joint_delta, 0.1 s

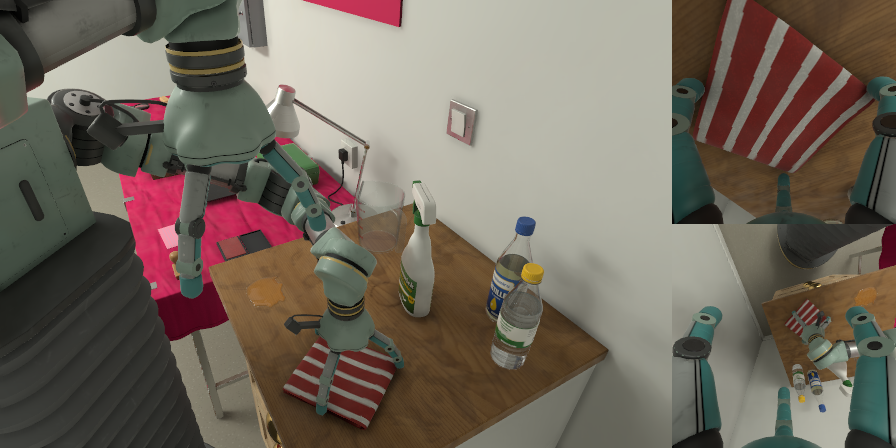R joints 119 10 -86 82 -108 128 121, 453 6 425, 0 0 -100, 0 100 0, 142, tips 0 -82 147, 71 41 147, -71 41 147. L joints 57 32 -67 92 -157 116 154, 515 180 15, 0 0 -100, -77 64 0, 142, tips 0 97 137, 82 -48 138, -82 -48 138. Torso joints 486. Camera 662 -305 675, -26 78 -56, 95 30 -2

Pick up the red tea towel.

R500500500501500500501500 L477566495594514493471499t500498501i498502502m502501501
